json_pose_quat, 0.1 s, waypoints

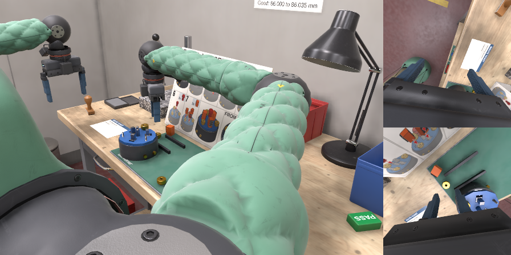R 736 388 94, 0 0 -100, -59 -81 0, 38. L 565 628 169, 1 0 -100, 98 -19 1, 105. Camera 11 -320 508, 72 55 -41, 61 -80 0
{"right": {"position": [0.736, 0.388, 0.094], "rotation": [0.001, 0.951, -0.310, -0.001], "gripper": 0.038}, "left": {"position": [0.565, 0.628, 0.169], "rotation": [0.002, 0.770, 0.638, 0.003], "gripper": 0.105}}

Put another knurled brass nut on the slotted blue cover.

{"right": {"position": [0.740, 0.389, 0.051], "rotation": [-0.002, 0.957, -0.289, 0.001]}, "left": {"rotation": [0.002, 0.769, 0.639, 0.002]}}
